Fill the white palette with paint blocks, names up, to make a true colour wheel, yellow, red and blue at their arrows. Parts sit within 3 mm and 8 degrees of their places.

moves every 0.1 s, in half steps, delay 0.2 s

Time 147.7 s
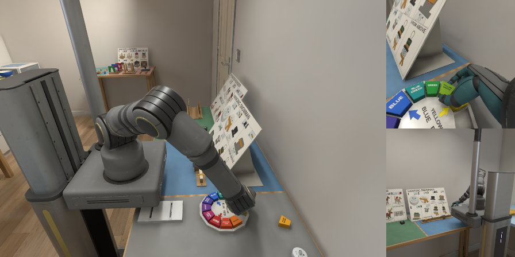C528 R538642379474586543587502549016t514519604i513557605m505538553e483539343

hold
hold
Rt501510498i500490498
R500498500t500503499i500497499
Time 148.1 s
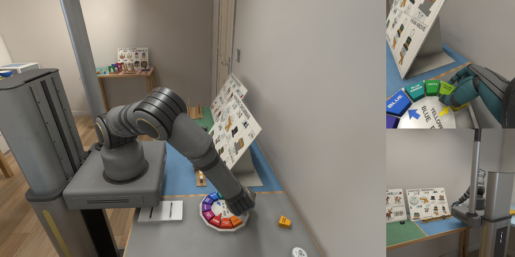C528 R538642379474586543587502549016t514519604i513557605m505538553e483539343

Rt500499500i500501500
Rt500499500i501501500
Rt500498500i501502500
Rt500498500i500502500
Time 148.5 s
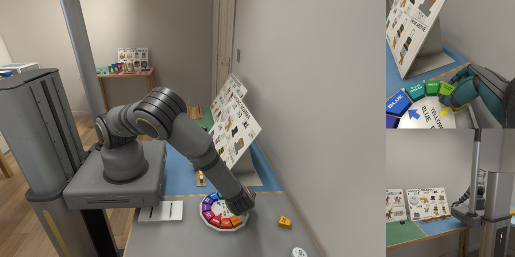C528 R538642379474586543587502549019t513517604i513559605m505538553e483539343

Rt500495500i500506500m500500501
Rt500490500i500511500m500499504
Rt500490500i500512500m500498506
R500484500m500499506
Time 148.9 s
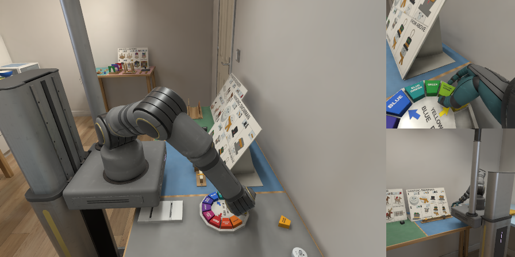C528 R538642379474586543587502549027t513512604i513565605m505538554e483539343

R502464498500502500500t499497500m500500505
R518446487496518503500
R538438473491538508500m500500502
R562442459484558513500
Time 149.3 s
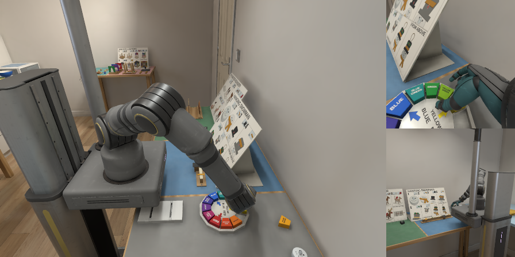C528 R539637379475586544589502546037t513505604i513573605m505537561e481535344

R577454453478568514500m500500501
R583472448473574510500
R581486450473578507500
R576498447474578500500
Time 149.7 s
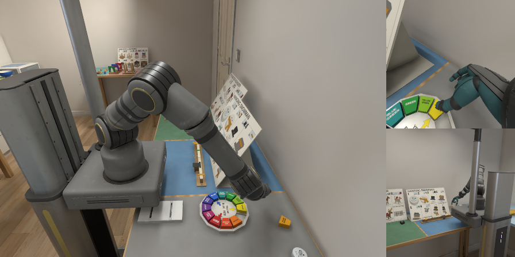C528 R551629371484590541599513510037t512505604i513573605m505537562e481527353

R570506444476578492500
R560512444481570485500
R548518446487558482500
R535520456493542485500
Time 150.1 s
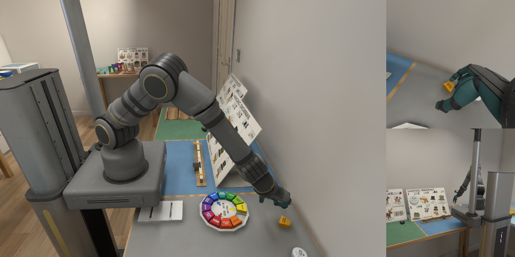C528 R564629361504595532593509463037t512505604i513573605m505537562e484526359

R526518471496528488500
R514512488497516492500
hold
hold
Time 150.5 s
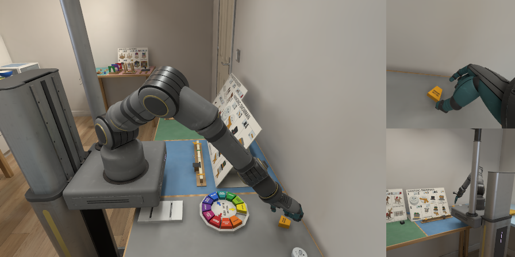C528 R570633355516595526583501445037t512505604i513573605m505537562e484532351

hold
hold
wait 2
R505512503t500504500i499496500
R507526507t500505500i499495500
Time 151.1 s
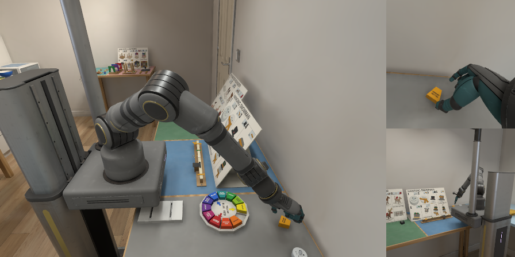C528 R570633355517595526583500444037t512505604i513573605m505537562e484533350

R510538511i500495500
R510542511t500504500i500495500
R508540511t500504500i500495500
R506534509t500504500i500495500
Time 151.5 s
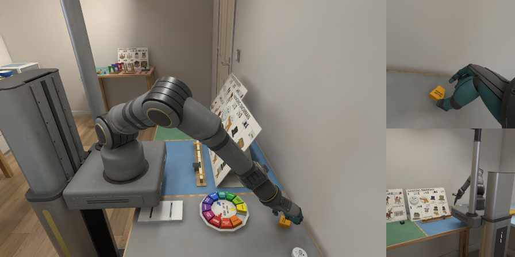C528 R571638357517595526583500444030t512510604i513568605m505537562e487538349

R503524508t500504500i500495500
R503514506t500504500i500495500
R502506502t500504500i500495500
Rt500504500i500495500
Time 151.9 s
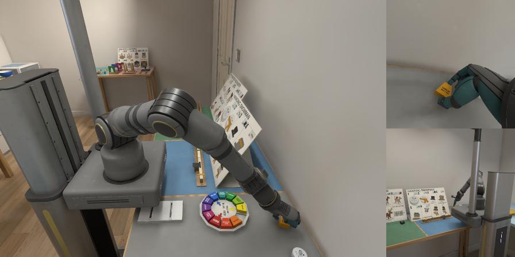C528 R572643358517595526583500444022t513515604i513562605m505537562e489542348

Rt500504500i500495500
Rt500504500i500499500
Rt500504499i500495499
R500498500t500509498i501490497m500500497
R500482500t501513497i502485496e494488503
R500466500502496502500e489472508
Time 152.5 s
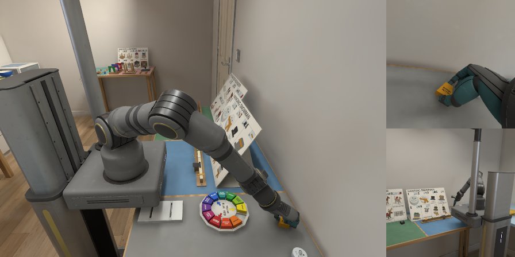C528 R572644358517595526583500444017t513518604i512558605m505537562e489542348

R504456501502476502500t501514497m500500497
R507458503503452504500
R507462507505432503500m500500497
R506464511505424505500
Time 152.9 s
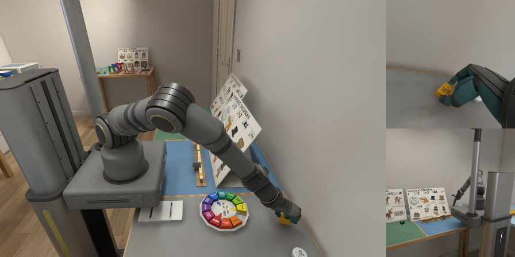C528 R572638359513595528589501455016t513518604i513557605m505537558e487537350

R498468512505422505500m500500497
R490472514505420503500
R480478513505420503500
R474480512504418501500m500501498
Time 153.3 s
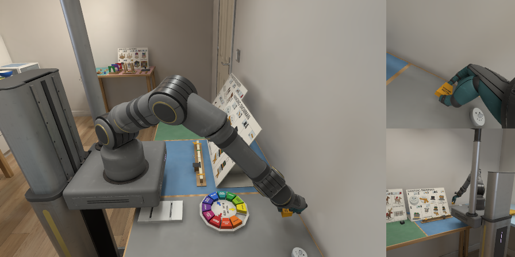C528 R572632361496594533600504500016t513518604i513557605m505537555e489537353

R465486512502418502500
R462488512502418500500
R455492511502418500500
R453494512500418498500
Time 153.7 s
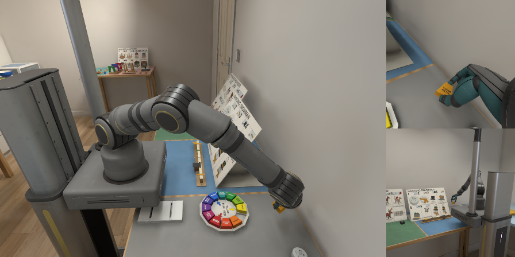C528 R566629363480594528588504548017t513518604i513557605m505538553e491541351

R451496510500418498500
R449496512498418498500
R447498511498418500500
R447500511498418500500
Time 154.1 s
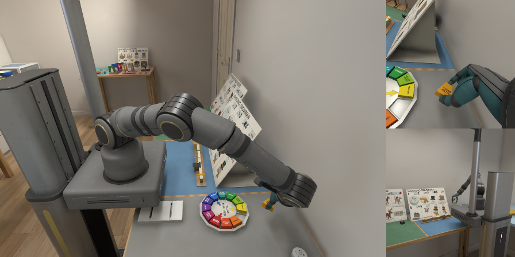C528 R557628365471594515554504584017t513518604i513557605m505538553e493546351

R447502509498416500500
R449504510500416502500
R453504508500416502500
R455508507500418502500
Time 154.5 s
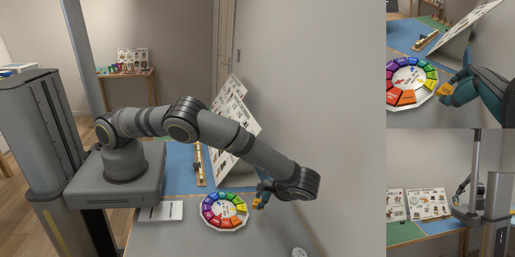C528 R548628366468595498507505600017t513518604i513557605m505538553e496548354

R458510505502418502500
R462514504505418503500
R468518503507418503500
R472520501507420503500
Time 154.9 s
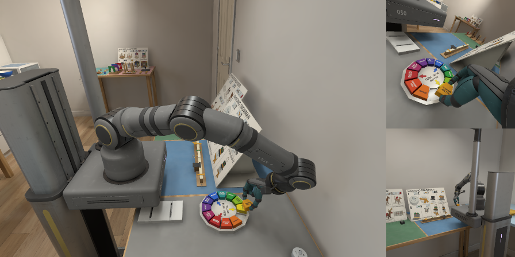C528 R540630366472595483458503591017t513518604i513557605m505538553e499550359

R480522499506428501500
R488522500504438501500
R494518499502456502500
R498512500502470502500
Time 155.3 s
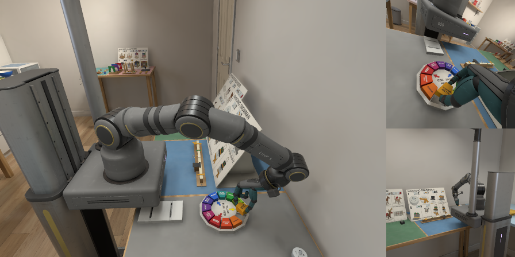C528 R537634366480595476423500564017t513518604i513557605m505538553e501551363

R498506500
hold
hold
hold
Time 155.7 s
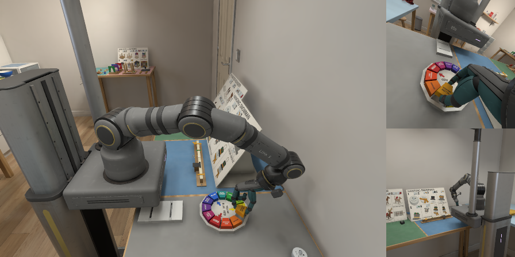C528 R537636366483595475415499553017t513518604i513557605m505538553e502552365

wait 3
R502506498498500498500
R501514496
R502522498497498496500
R500524498
R500522498
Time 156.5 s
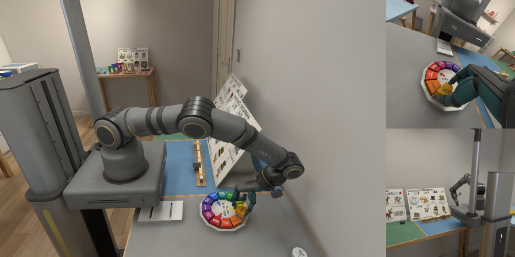C528 R537637365483595474415500553017t513518604i513557605m505538553e502553365

R500518498
R502514500
R500510500
hold
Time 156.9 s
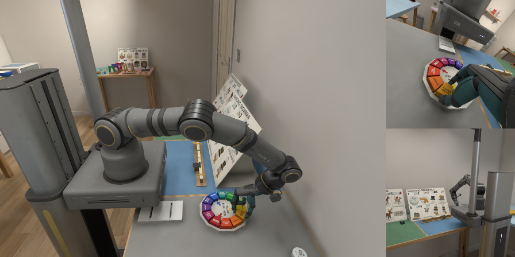C528 R537641365485595473415501552017t513518604i513557605m505538553e503555365

hold
hold
Rt501510498i501490498
R502498500t500504499i500496499
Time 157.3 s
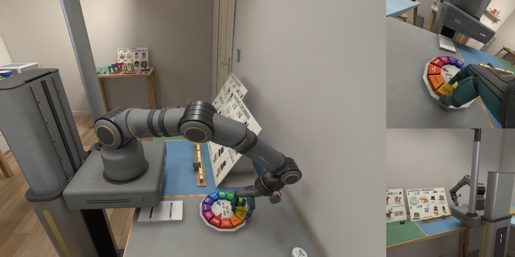C528 R537642365485595473415501552016t513519604i513557605m505538553e503555365

Rt500499500i500501500
Rt500499500i500501500
Rt500498500i500501500
Rt500497500i500502500
Rt500494500i500507500m500500501
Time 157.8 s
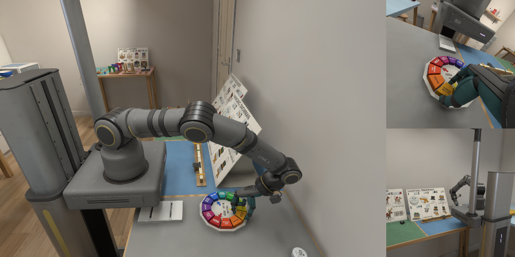C528 R537642365485595473415501552019t512517604i512559606m505538553e503556365

Rt500490500i500512500m500499505
Rt500490500i500512500m500498506
R498482500t500494500m500499506
R496456501i501503500m500500505
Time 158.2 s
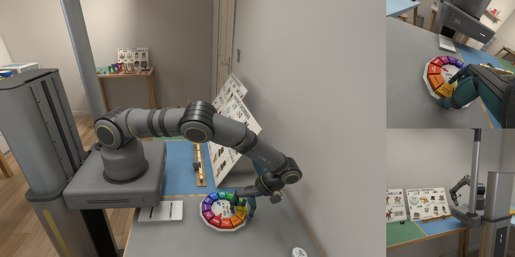C528 R537642365485595473415501552033t512508604i512570606m505537557e503555365

R481418507496500501500
R462386514492500501500
R445374521m500500501
R437380525500502502500
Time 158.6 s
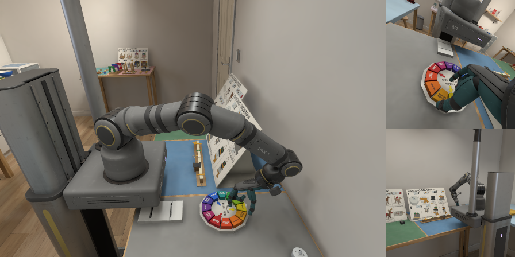C528 R534630366485595471415502552037t512506604i513573606m505536562e499545365

R445406521504502501500
R460436517507500503500
R477464508
R490484504
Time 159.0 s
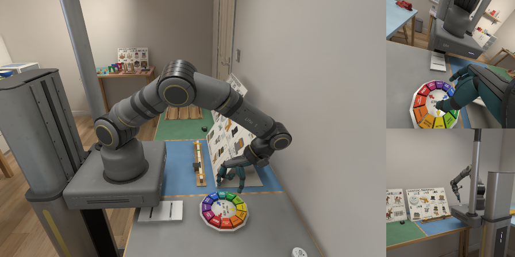C528 R525613370485595472415502552037t512506604i513573606m505536562e490528366

hold
hold
hold
hold
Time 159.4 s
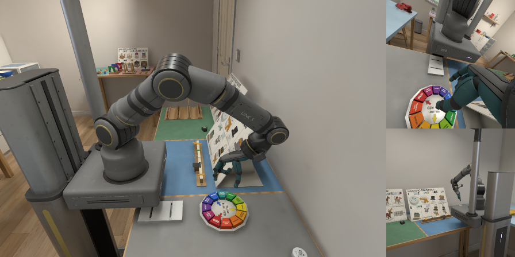C528 R524611371484595473415501552037t512506604i513573606m505536562e488527366

hold
hold
hold
hold
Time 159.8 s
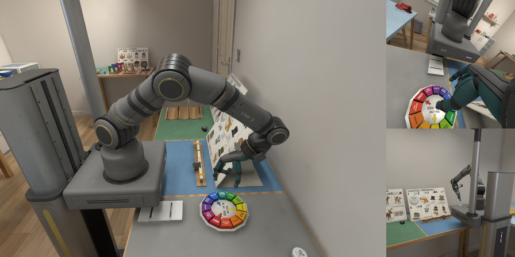C528 R524611371484595473415501552037t512506604i513573606m505536562e489527366

hold
hold
hold
hold
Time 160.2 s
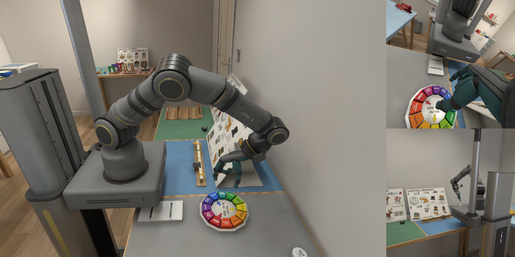C528 R524611371484595473415500552037t512506604i513573606m505536562e489527366

done
